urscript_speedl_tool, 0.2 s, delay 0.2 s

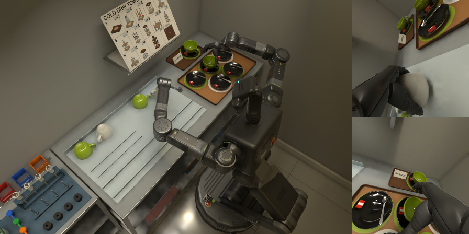R 229 1132 1294, -20 97 -12, -56 -1 83, 96, tips 15 -19 119, 21 114 119, 4 114 120, -13 116 117, -27 109 99. L -88 1235 1082, -29 96 5, -16 0 -99, 87, tips 15 4 125, 22 -99 125, 4 -97 126, -12 -92 122, -28 -93 108. Base. Camera 1284, 0 81 58, 100 0 0

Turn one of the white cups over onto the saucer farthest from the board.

speedl(in_tool([0.214, -0.093, -0.027, -0.07, 0.70, -0.24]), a=5) # right
rq_move(0) # right
set_thumb([0.000, -0.014, -0.003]) # right
set_index([0.000, 0.000, 0.000]) # right
set_middle([0.000, 0.005, 0.000]) # right
set_ring([0.000, 0.000, 0.000]) # right
set_little([0.000, 0.000, 0.000]) # right
speedl(in_tool([0.084, 0.065, -0.115, 0.02, 0.18, -0.10]), a=5) # left
rq_move(63) # left
set_thumb([0.000, 0.000, 0.000]) # left
set_index([0.000, 0.000, 0.000]) # left
set_middle([0.000, 0.000, 0.000]) # left
set_ring([0.000, 0.000, 0.000]) # left
set_little([0.000, 0.000, 0.000]) # left
set_base([0.000, 0.000, 0.00])
